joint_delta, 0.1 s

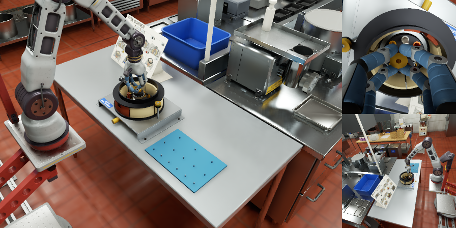R joints 5 17 124 0 39 -122, 700 -40 189, 0 0 -100, -45 89 0, 0, tips 19 -8 146, 18 8 146, -18 8 146, -18 -9 146. Torso joints 432. Base. Camera 31 -988 1012, 52 55 -65, 74 -67 3

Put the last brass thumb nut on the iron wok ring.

R418509486506502368499t499500500i500500500m500500500r500501500 B500500500
